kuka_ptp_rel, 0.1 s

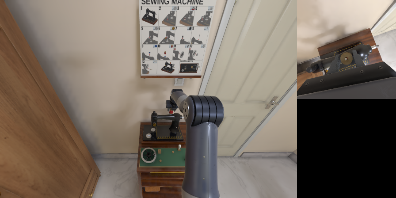R joints 3 41 64 -1 50 0, 686 -38 292, 42 -3 -91, -6 -100 1, 41. Torso joints 522. Base. Head 0 32. Camera 31 153 810, 85 0 -53, 0 -100 0

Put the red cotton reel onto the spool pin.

PTP_REL {A1 -0.01, A2 -0.04, A3 -0.03, A4 0.00, A5 0.06, A6 0.01}
GRIP(42.8)
